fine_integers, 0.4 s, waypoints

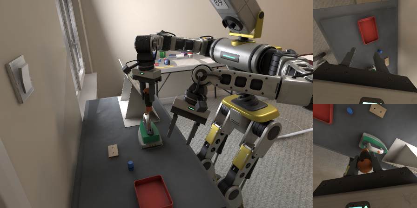R 517 6 242, 0 0 -100, 44 -90 0, 33. L 507 240 191, 41 2 -91, 74 -59 32, 54. Base. Camera 783 717 574, -35 -83 -43, -91 41 -4
51684,617,24230,30601,7096,-16,3263,50717,24015,19077,25959,13190,5656,5392,0,0,0

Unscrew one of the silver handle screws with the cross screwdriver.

51445,702,24135,24625,19609,-23,34,50763,24020,19033,25959,13191,5653,5392,-2,2,-2
